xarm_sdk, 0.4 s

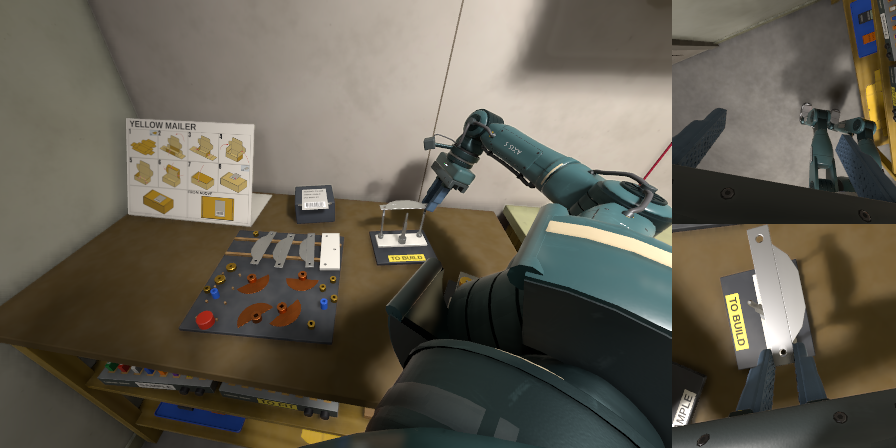R 295 -657 127, 26 27 -93, 72 -70 -1, 20. L 402 420 359, 0 0 -100, 0 -100 0, 110. Base. Head -48 37. Camera 87 -65 496, 53 -59 -60, -74 -67 0
right.set_servo_cartesian([294.7, -656.7, 126.6, -179.6, -22.1, 45.5])
right.set_gripper_position(155)
left.set_servo_cartesian([402.3, 420.5, 358.8, -180.0, 0.0, 0.0])
left.set_gripper_position(850)
base.move(0.0, 0.0, 0.0)
head.move(-48.0, 36.9)

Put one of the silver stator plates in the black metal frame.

right.set_servo_cartesian([295.0, -657.2, 116.5, -179.6, -22.1, 45.5])
right.set_gripper_position(74)
left.set_servo_cartesian([402.4, 420.5, 358.6, -180.0, 0.0, 0.0])
base.move(0.0, 0.1, 0.0)
